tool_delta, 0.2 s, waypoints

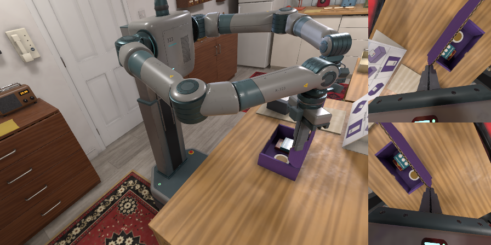R 321 498 491, 1 100 0, 13 0 -99, 2. L 483 498 691, 0 100 0, -100 0 -9, 2. Base. Camera 1488, -8 58 81, 99 13 0

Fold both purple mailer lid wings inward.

R500490510502498526498 L501508509499499474498 B500500500
